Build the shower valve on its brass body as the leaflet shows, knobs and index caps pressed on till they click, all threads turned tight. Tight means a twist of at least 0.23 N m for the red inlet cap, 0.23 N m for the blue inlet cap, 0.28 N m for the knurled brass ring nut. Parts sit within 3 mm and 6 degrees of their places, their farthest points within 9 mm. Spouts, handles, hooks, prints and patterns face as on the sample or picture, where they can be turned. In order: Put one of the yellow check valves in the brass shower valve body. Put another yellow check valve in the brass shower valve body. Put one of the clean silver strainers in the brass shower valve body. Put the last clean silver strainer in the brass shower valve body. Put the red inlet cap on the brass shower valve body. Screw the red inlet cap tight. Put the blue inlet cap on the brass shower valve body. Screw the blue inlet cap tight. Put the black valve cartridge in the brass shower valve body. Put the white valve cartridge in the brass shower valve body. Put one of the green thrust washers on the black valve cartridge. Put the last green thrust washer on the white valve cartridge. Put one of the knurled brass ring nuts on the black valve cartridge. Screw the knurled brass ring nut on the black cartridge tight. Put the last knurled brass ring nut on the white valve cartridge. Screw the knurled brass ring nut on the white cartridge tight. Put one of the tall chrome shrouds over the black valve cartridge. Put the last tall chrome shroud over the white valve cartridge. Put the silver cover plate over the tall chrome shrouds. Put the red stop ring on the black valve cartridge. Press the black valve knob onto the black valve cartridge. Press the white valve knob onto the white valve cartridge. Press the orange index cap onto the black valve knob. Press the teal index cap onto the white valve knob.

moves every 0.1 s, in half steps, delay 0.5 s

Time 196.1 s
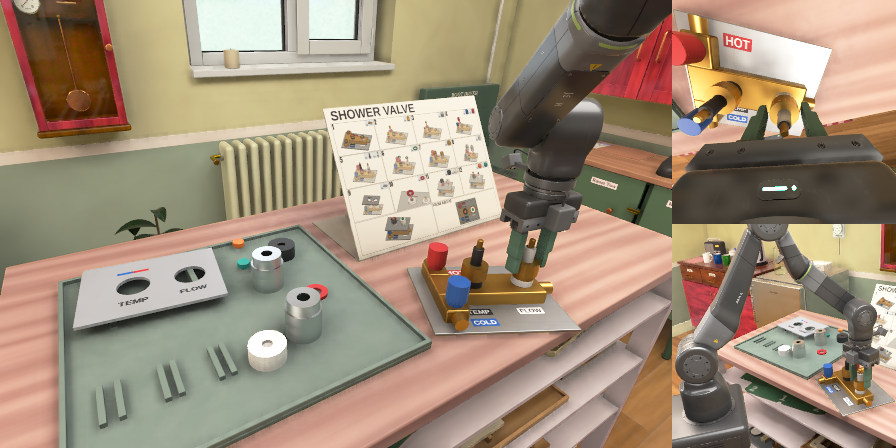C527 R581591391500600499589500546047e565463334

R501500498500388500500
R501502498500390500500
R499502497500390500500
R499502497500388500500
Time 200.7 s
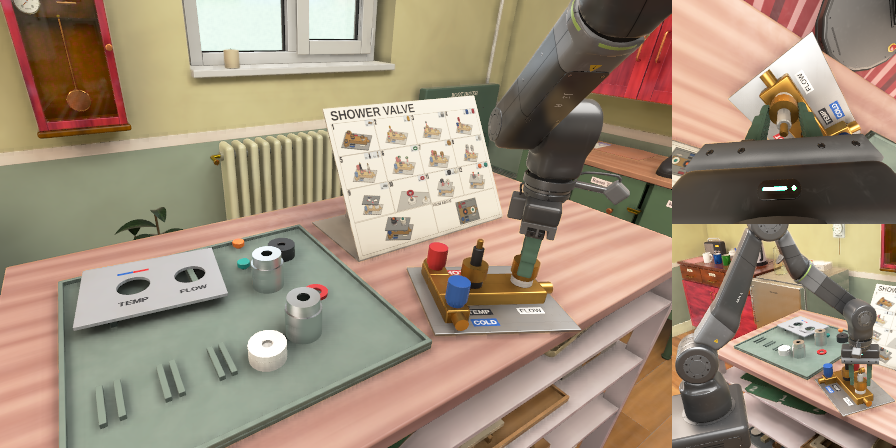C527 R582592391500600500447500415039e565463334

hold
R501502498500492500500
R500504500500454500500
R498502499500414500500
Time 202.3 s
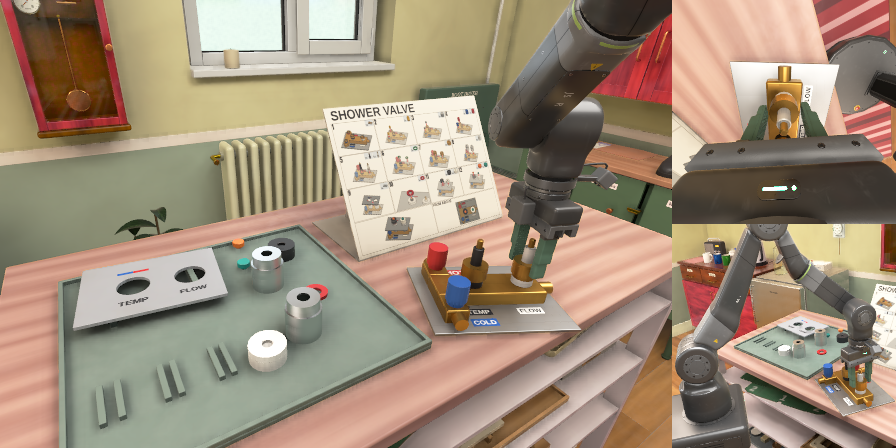C527 R582591391500600500529500404047e565462334

R501500498500390500500
R501502498500390500500
R501502498500388500500
R499500497500388500500
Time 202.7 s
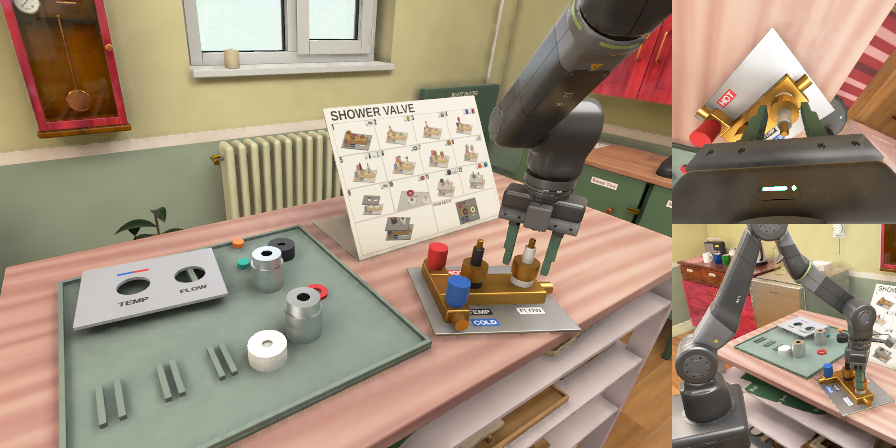C527 R581591391500600500590500456047e565463334

R498500499500388500500
R498500499500390500500
R501502498500390500500
R501502498501388498500
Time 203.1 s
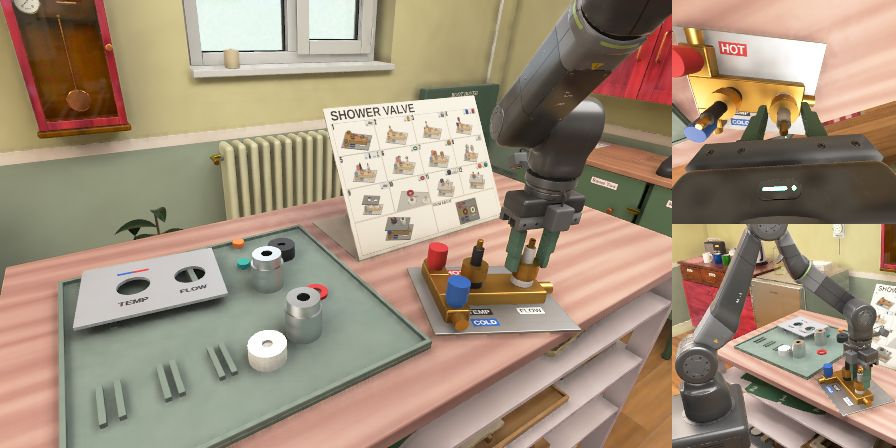C527 R582591391500600500597500526047e565462333

R501500498501388498500
R499500497500388500500
R499500497500390500500
R500502500500390500500
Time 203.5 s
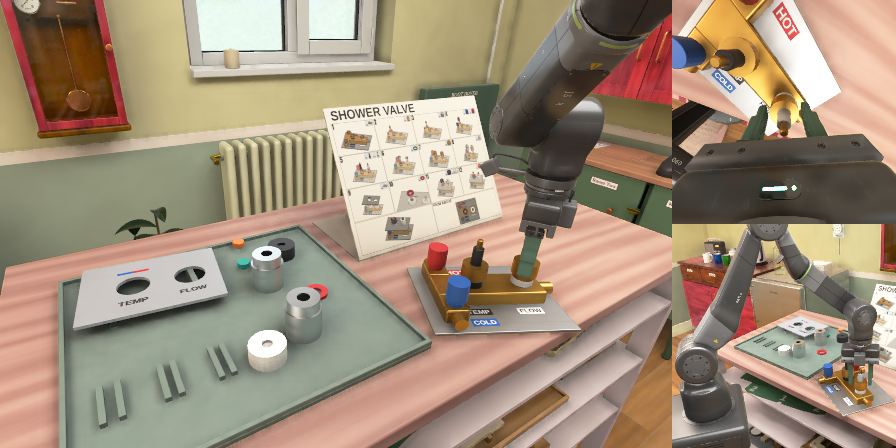C527 R581591391500600500546501589047e565463334

R498502499500388500500
R499502497500396500479
R499502497500434500500
R501504498
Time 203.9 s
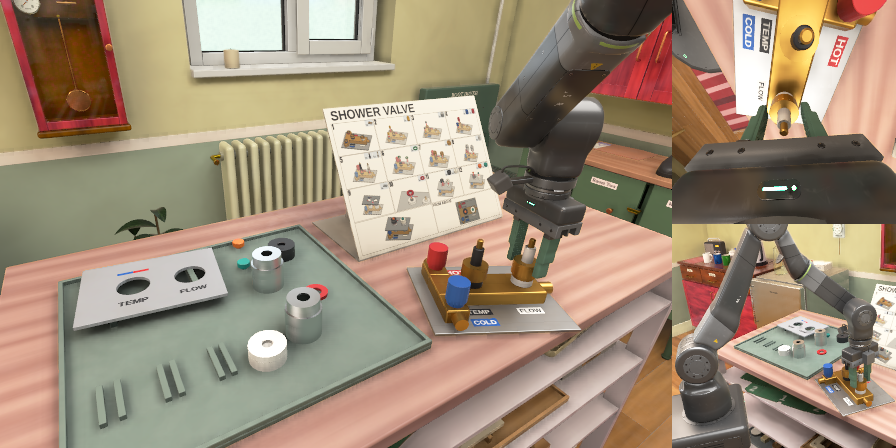C527 R582591391500600500457500590047e565462334

hold
hold
hold
hold
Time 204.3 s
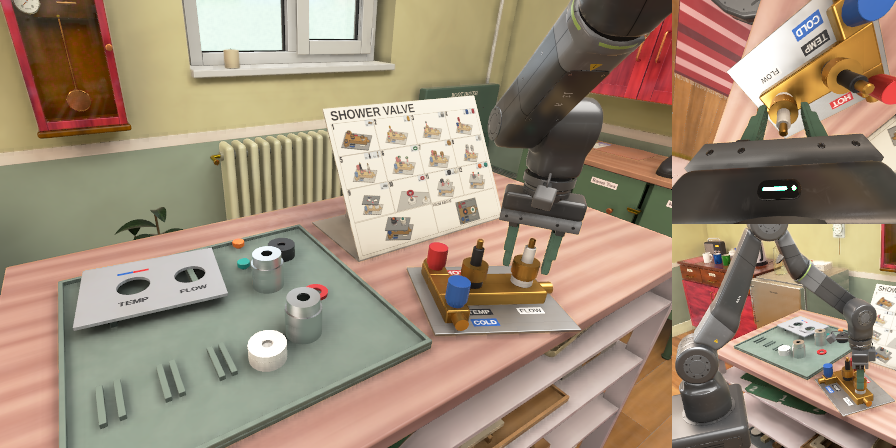C527 R582591391500600500406501535047e565463334

hold
R499500497502546501500
R499500497502590501500
R499500497500608500500
R499500497502610501500
R499500497502612501500
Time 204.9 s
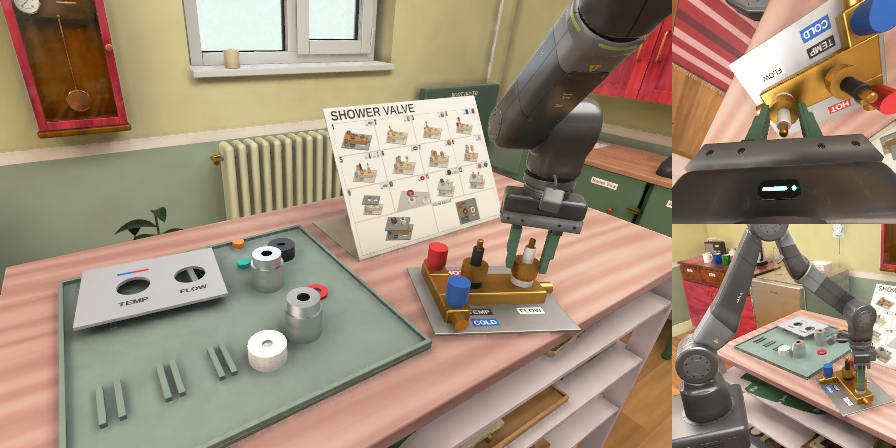C527 R582592391500600500405501532039e565463334

R498500499500612500500
R500500500500612500500
R500500500500610500500
R500500500500610500500
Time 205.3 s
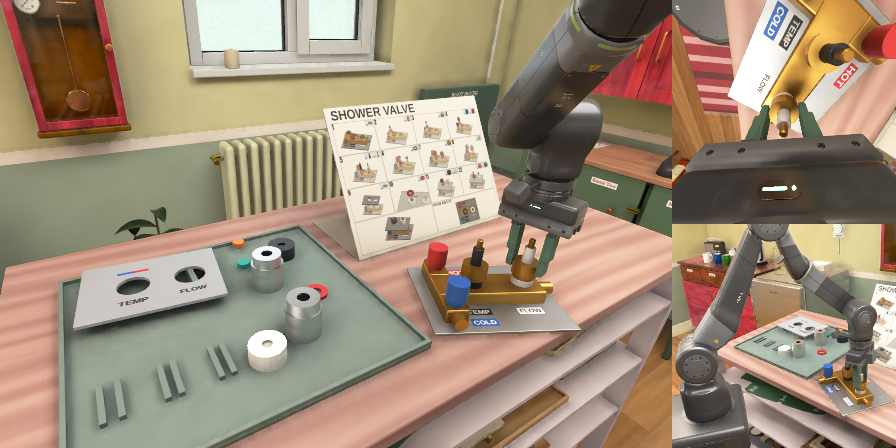C527 R582592391500600500442501581039e565463334

R500500500501612498500
R500500500501612498500
R500500500500612500500
R500500500500610500500
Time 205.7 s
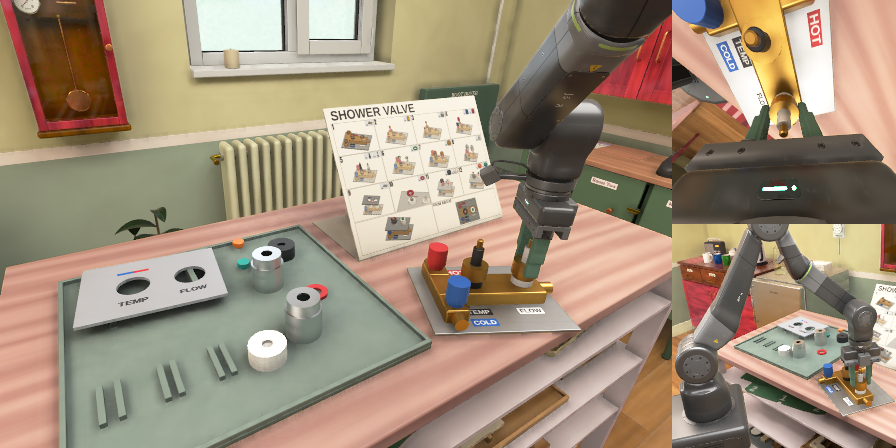C527 R582592391500600499520501598039e565463334

R500500500501610498500
R498500499500610500500
R498500499500612500500
R500498500500612500500
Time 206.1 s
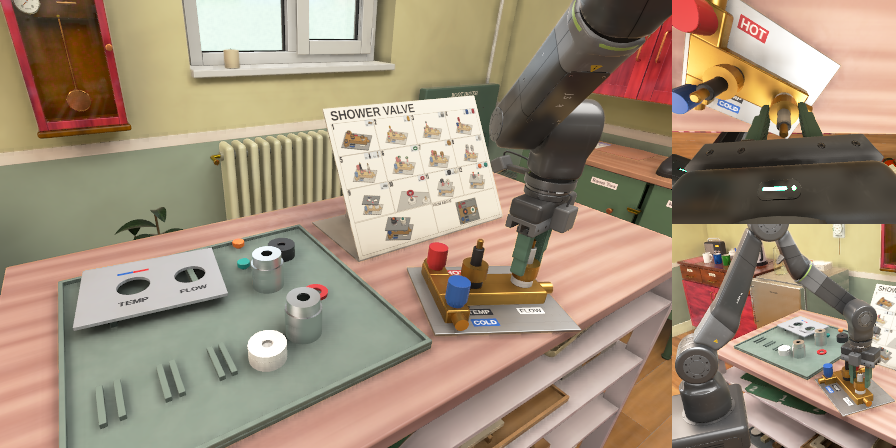C527 R582592391500600500580501560039e565463334

R501498498500610500500
R501498498500610500500
R498498499500612500500
R498498499500612500500
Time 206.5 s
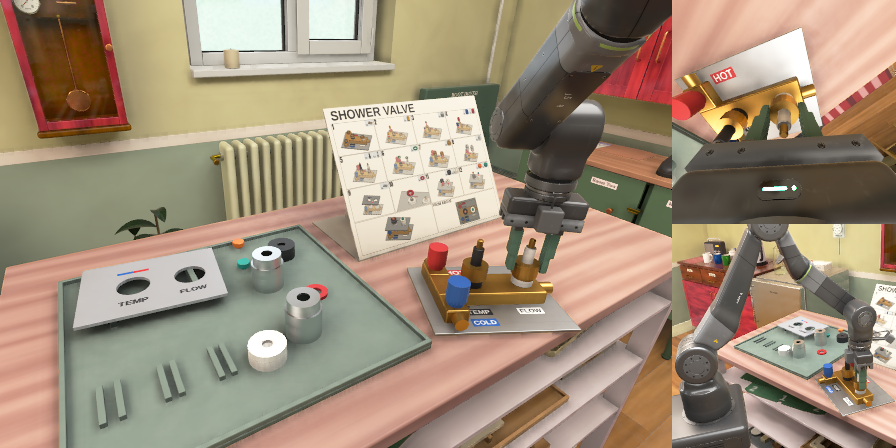C527 R582592391500600500596500473039e565463334

R498498499500610500500
R500498500500610500500
R500498500500612500500
R500498500500612500500
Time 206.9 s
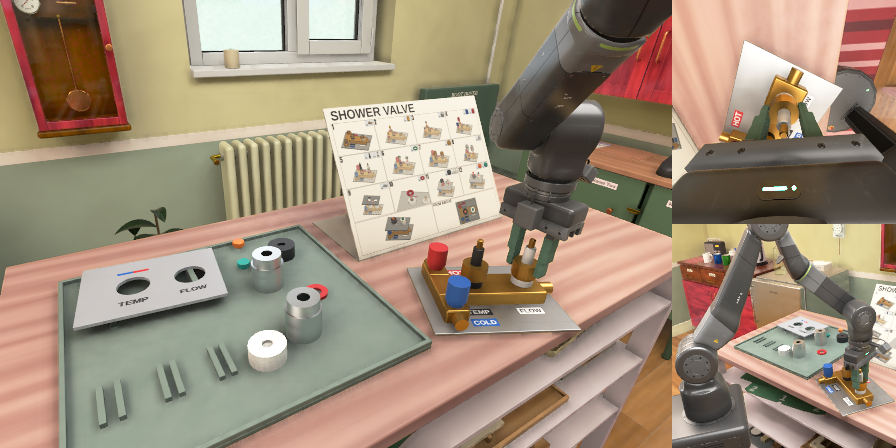C527 R582592391500600500546500411039e565463334

R498498499500610500500
R498498499500610500500
R498498499500604500510
R500498500500566500508
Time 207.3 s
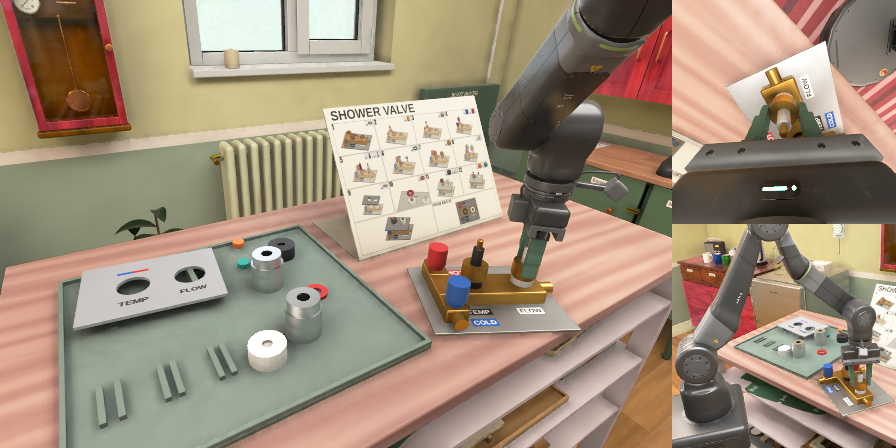C527 R582592391500600500467500406039e565463334

R500498500500524500500
hold
hold
R499500497
